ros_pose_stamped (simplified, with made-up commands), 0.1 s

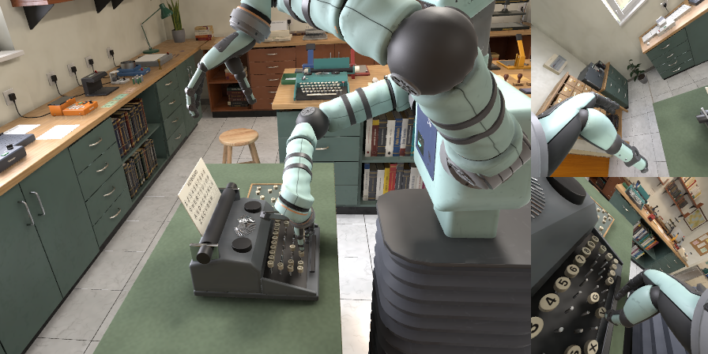R 357 -15 75, 2 4 -100, -32 -95 -5, 12, tips 13 22 105, 13 57 105, 5 37 62. L 469 242 544, 0 0 -100, -87 -50 0, 81, tips 13 10 103, 18 -89 104, 3 -90 105. Base. Camera 306 888 746, 14 -88 -46, -99 -12 -7
right_pose: {position: {x: 0.3569, y: -0.0149, z: 0.0745}, orientation: {x: -0.986, y: 0.162, z: -0.006, w: 0.023}}
right_gripper: {position: 0.0119}
right_thumb: {thumb_x: 0.0126, thumb_y: 0.0221, thumb_z: 0.1050}
right_index: {index_x: 0.0127, index_y: 0.0565, index_z: 0.1050}
right_middle: {middle_x: 0.0054, middle_y: 0.0368, middle_z: 0.0616}
left_pose: {position: {x: 0.4691, y: 0.2416, z: 0.5442}, orientation: {x: 0.866, y: -0.499, z: -0.001, w: 0.002}}
left_gripper: {position: 0.0806}
left_thumb: {thumb_x: 0.0127, thumb_y: 0.0103, thumb_z: 0.1033}
left_index: {index_x: 0.0178, index_y: -0.0890, index_z: 0.1043}
left_middle: {middle_x: 0.0034, middle_y: -0.0895, middle_z: 0.1052}
base: {forward: 0.0000, left: 0.0000, turn_left: 0.000}

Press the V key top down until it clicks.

right_pose: {position: {x: 0.3538, y: -0.0204, z: 0.0741}, orientation: {x: -0.986, y: 0.162, z: -0.006, w: 0.035}}
right_gripper: {position: 0.0116}
right_thumb: {thumb_x: 0.0127, thumb_y: 0.0223, thumb_z: 0.1050}
right_index: {index_x: 0.0126, index_y: 0.0564, index_z: 0.1050}
right_middle: {middle_x: 0.0054, middle_y: 0.0369, middle_z: 0.0621}
left_pose: {position: {x: 0.4689, y: 0.2407, z: 0.5443}, orientation: {x: 0.866, y: -0.499, z: -0.001, w: 0.001}}
base: {forward: 0.0001, left: 0.0001, turn_left: 0.000}
